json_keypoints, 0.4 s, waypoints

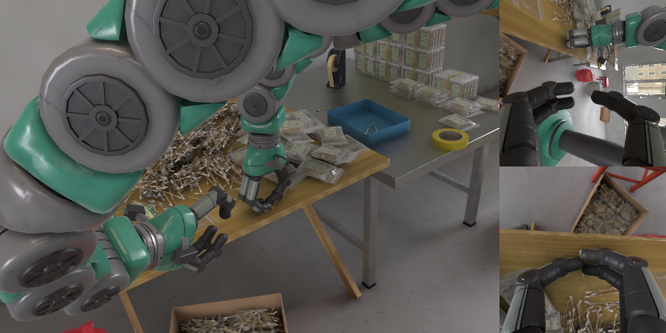R 765 129 500, 4 5 -100, 14 99 6, 0, tips 0 -8 129, 12 6 130, -12 6 131. L 666 317 624, 11 -91 -41, -23 -42 88, 21, tips 0 20 130, 12 -19 130, -12 -18 131. Camera 236 640 1029, 64 -58 -50, -72 -69 -12
{"right": {"points": [760.2, 122.1, 619.3, 764.0, 118.8, 499.0, 766.8, 138.6, 500.2], "thumb": [0.0, -8.0, 129.0], "index": [11.5, 5.8, 130.4], "middle": [-11.5, 5.6, 131.0]}, "left": {"points": [653.0, 425.5, 672.3, 661.4, 308.0, 641.6, 671.0, 325.4, 605.4], "thumb": [0.0, 20.0, 129.8], "index": [11.5, -18.8, 130.4], "middle": [-11.5, -18.1, 130.5]}}

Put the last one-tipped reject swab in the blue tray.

{"right": {"points": [758.1, 123.4, 620.3, 761.9, 119.7, 500.0, 764.6, 139.5, 501.2], "thumb": [0.0, -7.2, 127.9], "index": [11.5, 5.9, 129.3], "middle": [-11.5, 2.5, 129.4]}, "left": {"points": [653.7, 424.9, 673.3, 662.1, 307.7, 641.5, 671.6, 325.1, 605.9], "thumb": [0.0, 19.3, 128.9], "index": [11.5, -18.9, 130.3], "middle": [-11.5, -17.9, 130.4]}}
